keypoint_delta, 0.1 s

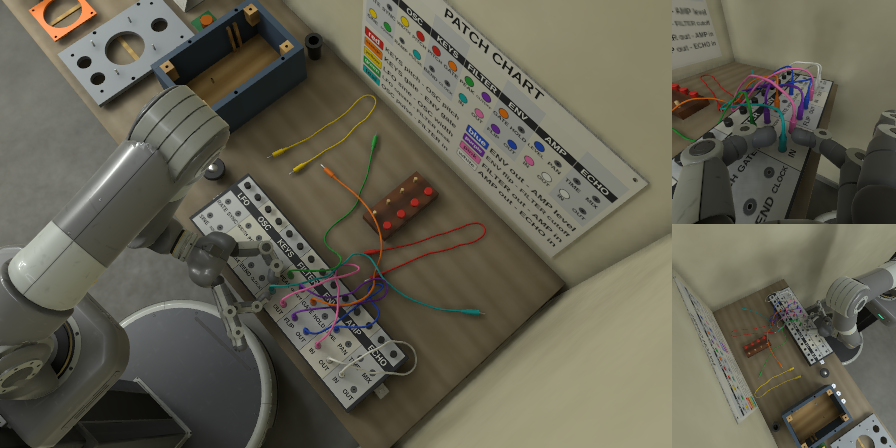R -144 1104 233, 87 30 -39, -42 1 -91, 17, tips 0 -21 158, 30 123 159, 0 19 160, -30 124 157. Base. Camera 1184, -2 95 32, 100 2 0

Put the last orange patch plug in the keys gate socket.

R482484509499501497503501505t500500500i500502498m500500500r500500500 B500500500
